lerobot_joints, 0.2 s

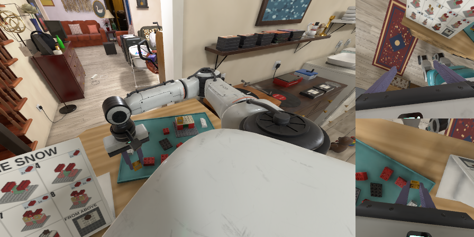R joints 76 57 -84 118 81 -88 -90, 392 -233 68, 0 0 -100, 48 88 0, 31. L joints -2 128 44 120 -37 99 -129, 269 259 382, 0 0 -100, 0 -100 0, 128. Torso joints 376. Base. Head -60 40. Camera 112 -74 534, 38 -66 -65, -87 -50 0
{"right_j1.pos": 76.3, "right_j2.pos": 56.6, "right_j3.pos": -84.2, "right_j4.pos": 118.5, "right_j5.pos": 80.9, "right_j6.pos": -88.4, "right_j7.pos": -89.9, "right_grip.pos": 24, "left_j1.pos": -2.3, "left_j2.pos": 127.7, "left_j3.pos": 44.3, "left_j4.pos": 119.7, "left_j5.pos": -37.0, "left_j6.pos": 98.7, "left_j7.pos": -129.5, "left_grip.pos": 100, "t1.pos": 375.6, "forward.pos": 0.0, "left.pos": 0.0, "turn_left.pos": 0.0, "pan.pos": -60.2, "tilt.pos": 40.2}

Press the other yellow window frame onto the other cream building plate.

{"right_j1.pos": 78.1, "right_j2.pos": 62.1, "right_j3.pos": -82.0, "right_j4.pos": 120.5, "right_j5.pos": 84.1, "right_j6.pos": -90.3, "right_j7.pos": -92.5, "right_grip.pos": 15, "left_j1.pos": -2.3, "left_j2.pos": 127.8, "left_j3.pos": 44.4, "left_j4.pos": 119.8, "left_j5.pos": -36.9, "left_j6.pos": 98.7, "left_j7.pos": -129.4, "left_grip.pos": 100, "t1.pos": 375.6, "forward.pos": -0.2, "left.pos": 0.0, "turn_left.pos": 0.0, "pan.pos": -60.1, "tilt.pos": 40.2}
